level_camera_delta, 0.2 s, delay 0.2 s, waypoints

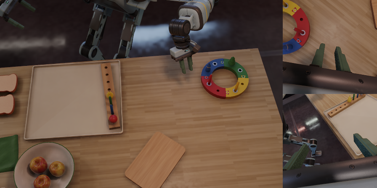R -571 1220 1213, 79 56 -25, -29 -2 -96, 110. L 174 1295 952, 20 91 -37, -88 0 -47, 25. Base. Camera 1464, -2 84 54, 100 2 0

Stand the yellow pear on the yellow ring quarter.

R500500500 L395512485500511500521 B500500500
